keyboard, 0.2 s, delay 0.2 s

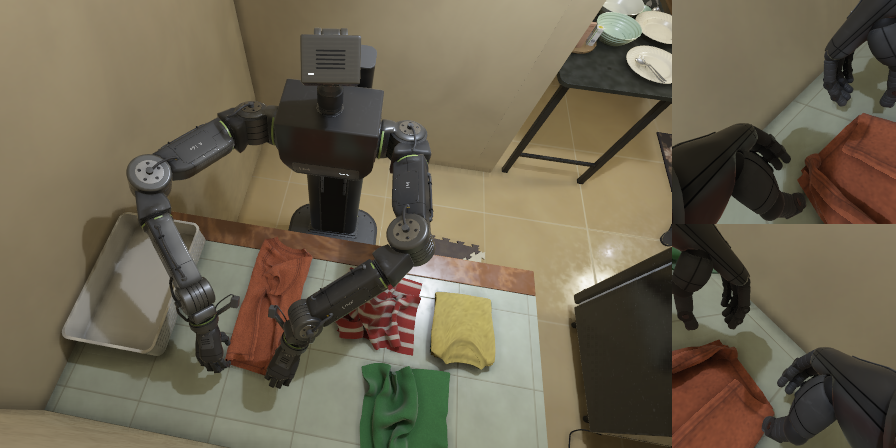R -256 990 144, 14 99 -1, 6 -2 -100, 36, tips 13 15 104, 18 63 105, 3 63 105, -11 64 102, -23 66 92. L -126 991 114, -14 99 4, 41 2 91, 36, tips 12 -15 104, 18 -63 105, 3 -64 105, -10 -64 102, -23 -65 92. Base. Camera 1909, 2 89 46, 100 -2 0

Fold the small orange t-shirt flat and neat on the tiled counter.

R> f8 s2 L> a7 f8 s2
